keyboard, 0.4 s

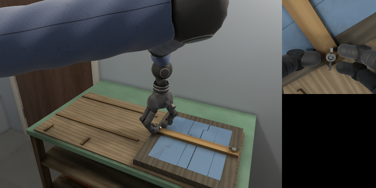R 83 594 814, 1 100 0, -88 1 -48, 25, tips 0 -25 158, 15 22 160, -15 22 160. Base. Camera 648, 1 47 88, 100 -1 0

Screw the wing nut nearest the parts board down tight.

> x11 thumb 0 6 1 index 0 -5 0 middle 0 -6 0
